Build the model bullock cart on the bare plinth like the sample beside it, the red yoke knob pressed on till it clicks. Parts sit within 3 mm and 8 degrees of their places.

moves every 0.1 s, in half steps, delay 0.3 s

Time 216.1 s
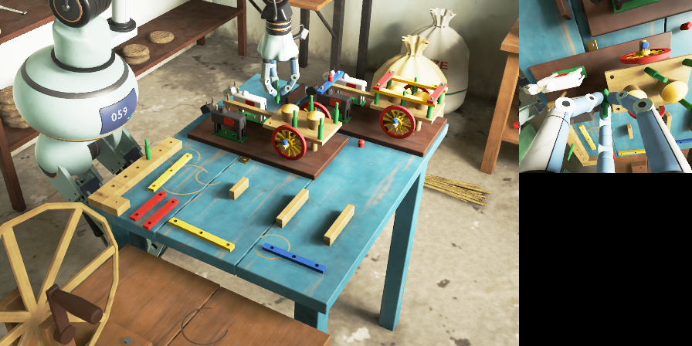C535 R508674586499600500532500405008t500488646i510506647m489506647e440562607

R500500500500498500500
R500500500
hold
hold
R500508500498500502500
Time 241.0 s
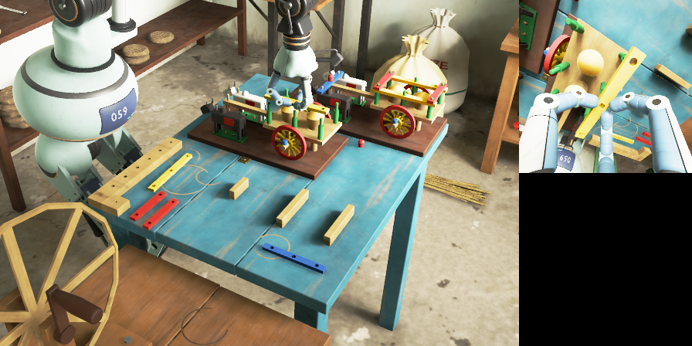C535 R514671559500600500449500414015t500480632i510508631m489508631e445571595

R498514500494500508500
R498516500494500508500
R498516500495500505500
R498516500497500503500i498495497m502496498
R500516500
R500516500
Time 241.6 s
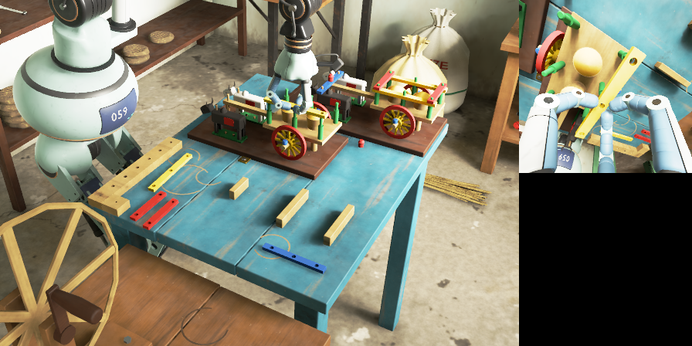C535 R513675559495600496449494414015t500480632i510508631m489508631e447573596

R500514500
R500514500
R500514500
hold
hold
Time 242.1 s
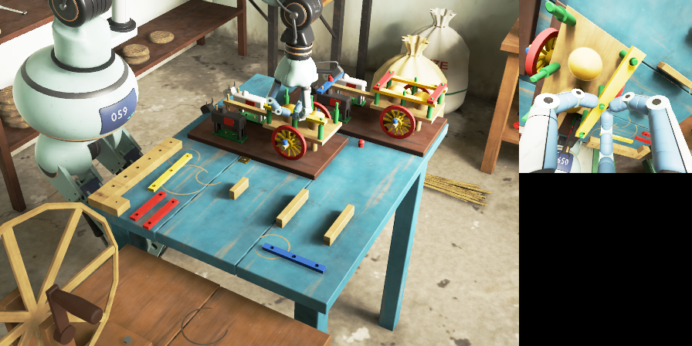C535 R513679559495600496449494414015t500480633i510508631m489508631e448575595

Ri498496498m502497498
hold
Rt500504498i498497498
Rt500501499i499499499m500499499
Rt500499500i501500500m499500500
Rt500497500i503502500m497502500
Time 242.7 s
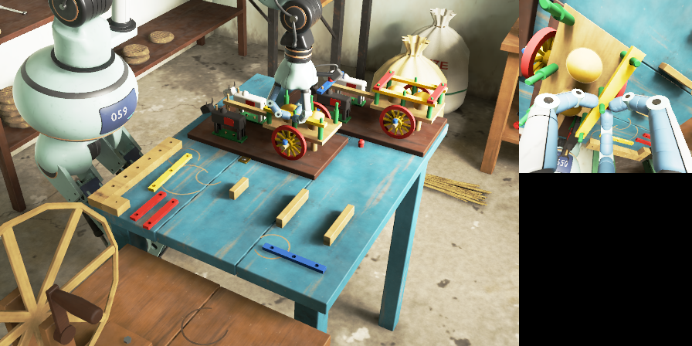C535 R513680559495600496449494414015t500480633i510508631m489508631e448575595

Rt500495500i505503500m495503500
Rt500491501i512505501m490505501
Rt500496500
Rt500499500m494502502
Rt500502499i503500501m497500501
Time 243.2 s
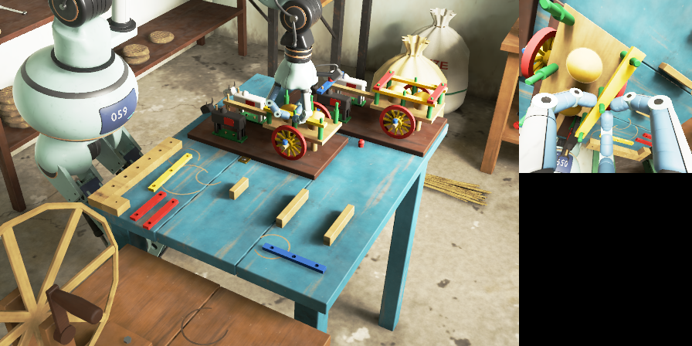C535 R513680559495600496449494414023t500476633i513510631m486510631e448575595

hold
Rt500501500
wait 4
R500498500
R500492500
R500478500
R498464498500502500500
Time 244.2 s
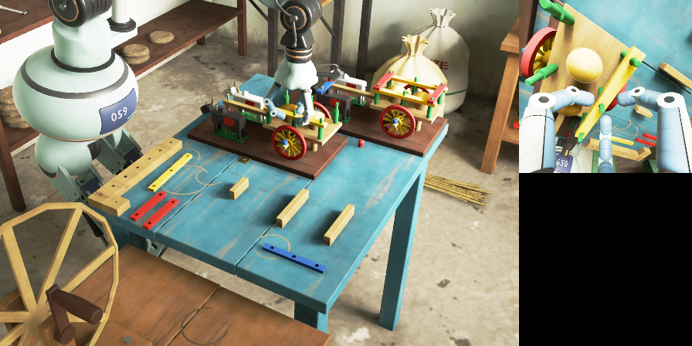C535 R513680559495600496449494414035t500474633i523513633m478513632e448575595

R481456496500512498500
R457458491500526498500
R427472486500542498500
R403490481499556496500
R392498477499562496500
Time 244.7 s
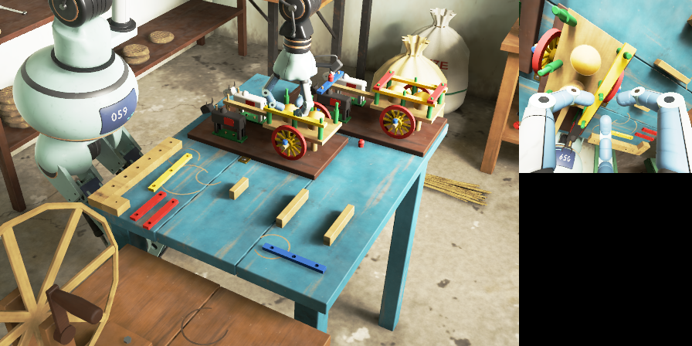C535 R510672558496600496444494418035t500474633i523513633m478513632e443568596

R390500477502562498500
R393500479502562498500
R395502479502562498500
R392508477500562498500
R395516479500560498500
